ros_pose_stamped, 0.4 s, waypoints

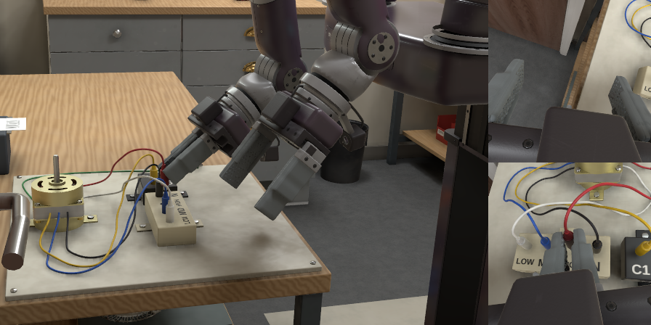R 436 22 81, 78 17 -61, 22 -98 0, 10. L 378 244 134, 63 10 -77, 16 -99 0, 94. Base. Camera 605 1031 459, -25 -91 -33, -97 25 4
right_pose: {position: {x: 0.4356, y: 0.0218, z: 0.0810}, orientation: {x: -0.891, y: -0.099, z: -0.440, w: 0.047}}
right_gripper: {position: 0.0101}
left_pose: {position: {x: 0.3779, y: 0.2444, z: 0.1343}, orientation: {x: -0.937, y: -0.078, z: -0.339, w: 0.027}}
left_gripper: {position: 0.0940}
base: {forward: 0.0000, left: 0.0000, turn_left: 0.000}

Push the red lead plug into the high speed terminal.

right_pose: {position: {x: 0.4385, y: 0.0243, z: 0.0728}, orientation: {x: -0.878, y: -0.092, z: -0.468, w: 0.050}}
right_gripper: {position: 0.0000}
left_pose: {position: {x: 0.3780, y: 0.2440, z: 0.1343}, orientation: {x: -0.937, y: -0.078, z: -0.340, w: 0.027}}
